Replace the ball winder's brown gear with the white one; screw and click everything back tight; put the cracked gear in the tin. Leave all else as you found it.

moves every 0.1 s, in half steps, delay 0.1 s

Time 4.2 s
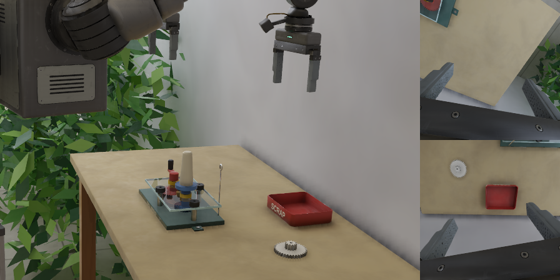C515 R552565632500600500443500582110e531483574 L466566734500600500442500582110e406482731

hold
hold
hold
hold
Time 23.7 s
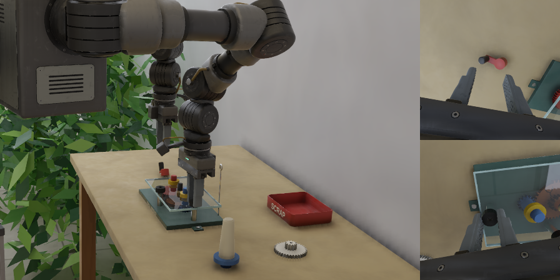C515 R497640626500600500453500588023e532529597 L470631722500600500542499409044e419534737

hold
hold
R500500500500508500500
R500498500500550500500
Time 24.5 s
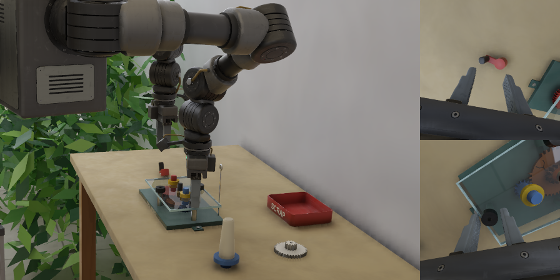C515 R497640627500600500515500599033e533533594 L470631722501600500542499409044e419534737

R500500500500630500500
R500500500500630500500
R500500500500630500500
R500500498500630500500
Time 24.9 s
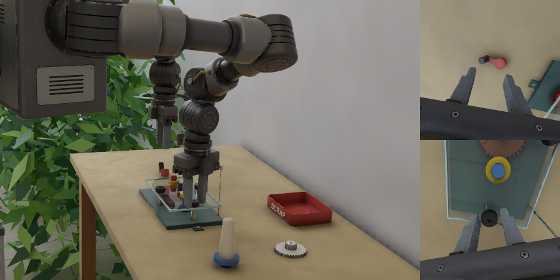C515 R497640627500600500581500559033e534537591 L470631722500600500542499409044e419534737

R500500500500632500500e501520490
R498500500500632500500
R500500500500632500500
R500500500500630500500
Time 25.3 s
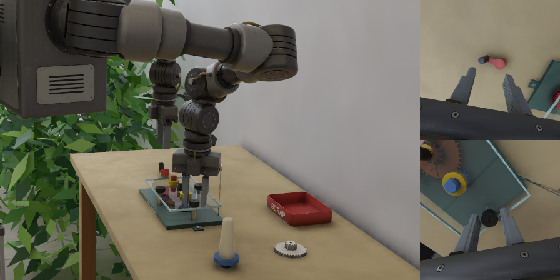C515 R497640627500600500593501464033e535542588 L470631722500600500542499409044e419534737

R500500500500630500500e499518494
R500500500500630500500
R500500500500632500500e497500504
R500500498498630500500
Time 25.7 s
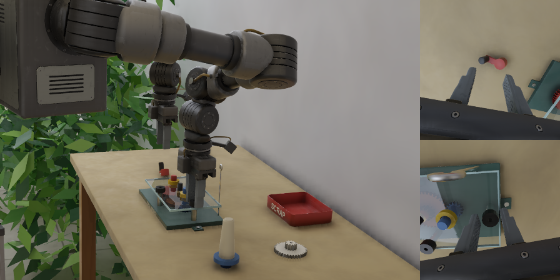C515 R497640627500600501541501409033e535545586 L470631722500600500542499409044e419534737

R498500500500630500500e500502500
R498500500500630500500e500498502
R500500500500630500500e499494504
R500498500500632500500
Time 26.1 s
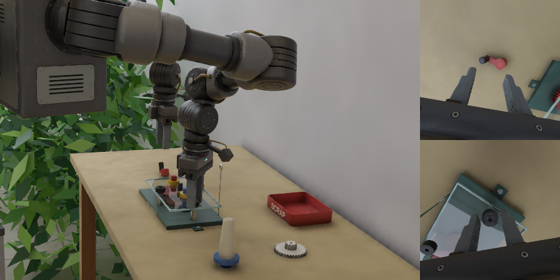C515 R497640627500600500455500410033e535545587 L470631722500600500542499409044e419534737

R500500500500632500500e500498502
R500500500500632502500e500494502
R500500500500630502500
R500500500500632500500
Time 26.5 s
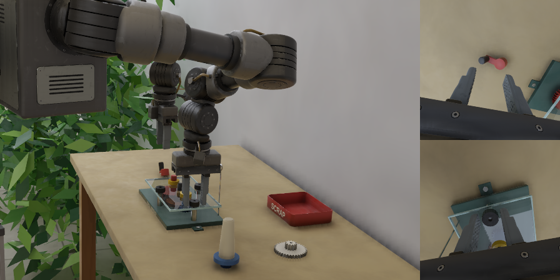C515 R497640627500600500402500479033e535545587 L470631722500600500542499409044e419534737

R500500498500622500467e499520492
R500500498500582500500
R500498500500536500500
hold
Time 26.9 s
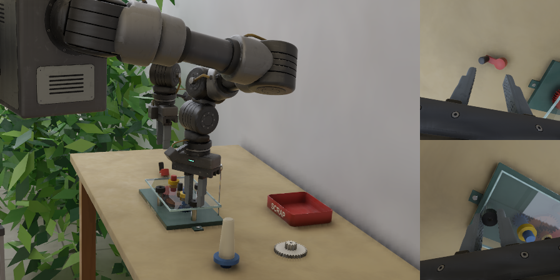C515 R497640627500600500416500554022e535548585 L470632722500600500542499409044e419534737

R500500500500492500500
R500500500500450500500
R500500500500404500500
R500498500500378500500e501476510
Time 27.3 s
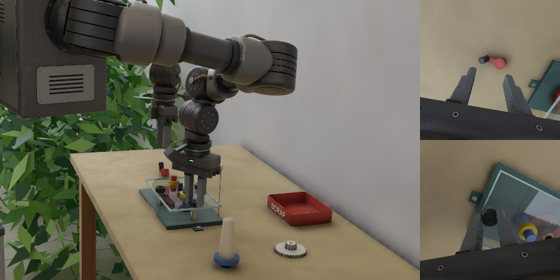C515 R497640627500600500408500538022e535547586 L470631722501600500542499409044e419534737

R500498500500370500500
R500498500500370500500
R500500500500368500500e498476514
R500500500500368500500
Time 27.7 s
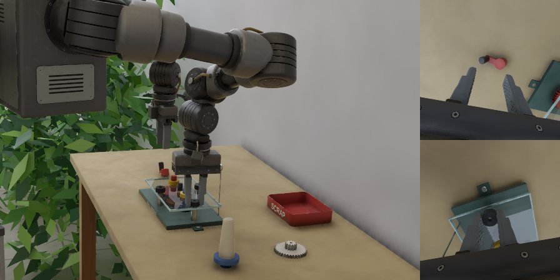C515 R497640627500600500407500464022e535544587 L470631722501600500542499409044e419534737

R500500500500370500500
R502498500500370500500
R502498500500370500500e496476514
R502500500500368500500
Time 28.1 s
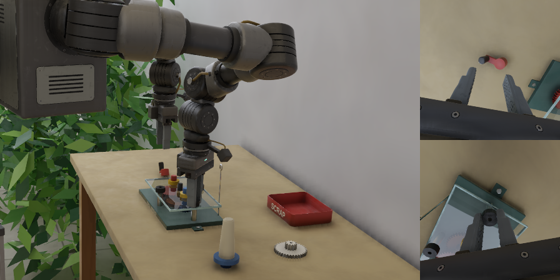C515 R497640626500600500481500402022e534538590 L470631722500600500542499409044e419534737

R502500500500370500500e494472517
R502500500500368500500
R502500500500368500500
R502498502500370500500
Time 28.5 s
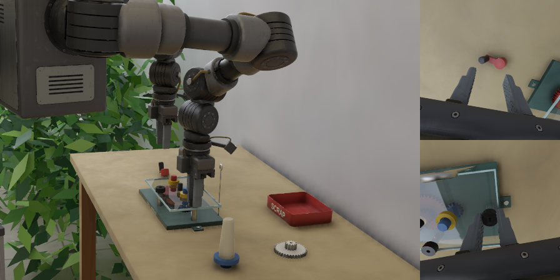C515 R497640626500600500565500424022e533534593 L470631722501600500542499409044e419534737

R502498502500370500500e497492506
R502498502500370498500
R500498502502368498500e500498500
R500498502502370498500e503500496
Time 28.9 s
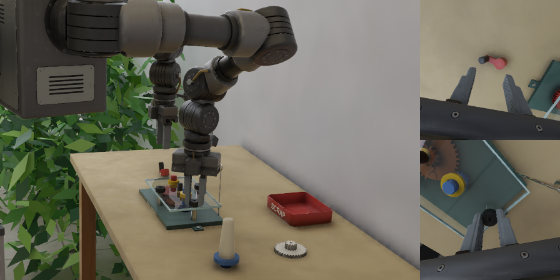C515 R497640626500600500600500491022e533532594 L470631722500600500542500409044e419534737

R500500502502368500500
R500500502500370500500e500502500
R500498502500370500500
R500498502502370500500
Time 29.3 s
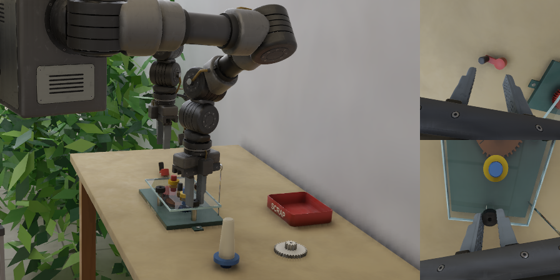C515 R498640626500600500561500579022e533532594 L470631722500600500542499409044e419534737

R500498502502368500500e500502498
R500498502502368500500
R500500502502376500500
R500500500502418500500
